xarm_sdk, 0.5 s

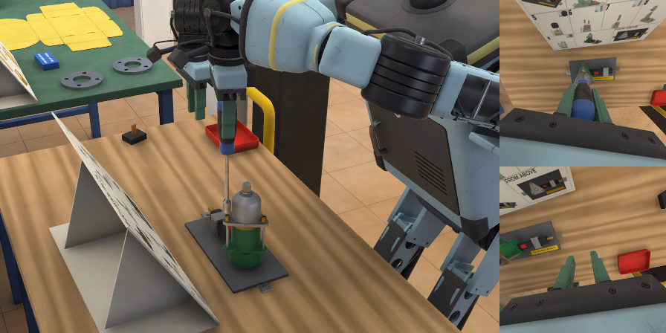R 434 -274 212, 0 0 -100, -1 -100 0, 30. L 491 0 315, 1 0 -100, -30 -95 -1, 29. Base. Camera 924 925 849, -39 -76 -51, -89 45 2
right.set_servo_cartesian([434.0, -274.3, 211.5, 179.9, 0.0, -0.4])
right.set_gripper_position(229)
left.set_servo_cartesian([491.4, 0.2, 315.5, -179.7, -0.8, -17.4])
left.set_gripper_position(224)
base.move(0.0, 0.0, 0.0)

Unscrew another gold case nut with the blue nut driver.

right.set_servo_cartesian([434.0, -274.2, 210.9, 179.9, 0.0, -0.4])
left.set_servo_cartesian([489.4, -1.0, 314.4, -179.5, -0.5, -83.8])
left.set_gripper_position(0)
